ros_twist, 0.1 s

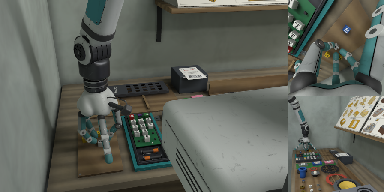R 474 286 855, 0 1 -100, 24 97 0, 23, tips 0 -19 147, 113 -37 129, 11 16 147, -11 16 147, -113 -37 129. Base. Camera -133 320 1289, 86 -23 -46, -25 -97 0

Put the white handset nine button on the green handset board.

twist: {linear: {x: -0.002, y: 0.005, z: -0.044}, angular: {x: 0.00, y: 0.00, z: 0.00}}
gripper: {position: 0.023}
thumb: {thumb_x: 0.000, thumb_y: 0.000, thumb_z: 0.000}
index: {index_x: 0.000, index_y: 0.000, index_z: 0.000}
middle: {middle_x: 0.000, middle_y: 0.000, middle_z: 0.000}
ring: {ring_x: 0.000, ring_y: 0.000, ring_z: 0.000}
little: {little_x: 0.000, little_y: 0.000, little_z: 0.000}
cmd_vel: {linear: {x: 0.000, y: 0.000}, angular: {z: 0.00}}
